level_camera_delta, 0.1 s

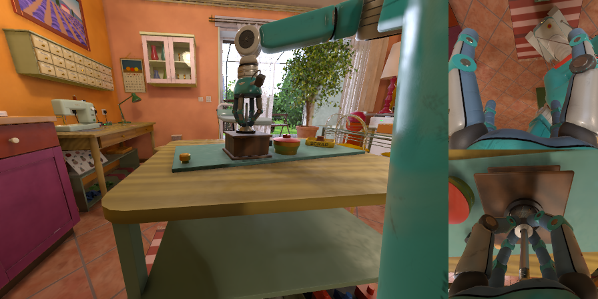R 69 31 475, 1 100 0, -84 0 55, 16, tips 0 -14 123, 16 0 123, 0 15 123, -14 0 123. L -294 -283 82, 0 100 0, 71 0 71, 126, tips 0 73 123, 73 0 123, 0 -73 123, -73 0 123. Base. Head -45 14. Camera 923, 0 24 97, 100 0 0

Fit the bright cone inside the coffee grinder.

R500500500500500500485t500512493i480501488m500481489r520501488 L500500500 B500500500
